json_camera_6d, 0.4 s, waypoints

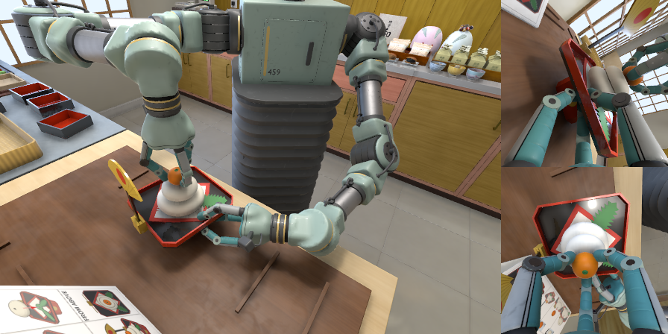R -156 17 525, -4 78 62, 99 -6 13, 33, tips 0 -23 145, 22 11 146, -20 16 146. L -101 116 543, -98 -6 20, -7 -79 -61, 1, tips 0 10 145, 5 -6 146, -5 -6 146. Base. Camera 515, 5 -77 -63
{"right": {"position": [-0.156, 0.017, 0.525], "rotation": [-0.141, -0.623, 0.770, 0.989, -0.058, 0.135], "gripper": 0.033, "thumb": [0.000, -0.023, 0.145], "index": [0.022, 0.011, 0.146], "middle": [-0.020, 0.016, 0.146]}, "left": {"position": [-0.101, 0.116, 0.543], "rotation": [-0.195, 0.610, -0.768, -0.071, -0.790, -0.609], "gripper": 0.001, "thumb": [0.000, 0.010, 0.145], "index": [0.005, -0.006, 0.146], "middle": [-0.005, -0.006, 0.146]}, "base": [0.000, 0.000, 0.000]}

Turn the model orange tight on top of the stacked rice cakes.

{"right": {"position": [-0.158, 0.020, 0.526], "rotation": [0.148, -0.616, 0.774, 0.988, 0.126, -0.090], "gripper": 0.018, "thumb": [0.000, 0.007, 0.126], "index": [-0.019, -0.008, 0.114], "middle": [0.017, -0.013, 0.114]}, "left": {"position": [-0.096, 0.111, 0.549], "rotation": [-0.091, 0.625, -0.776, -0.075, -0.781, -0.620], "gripper": 0.040, "thumb": [0.000, -0.020, 0.125], "index": [-0.028, 0.016, 0.112], "middle": [0.027, 0.016, 0.112]}, "base": [0.000, 0.000, 0.000]}
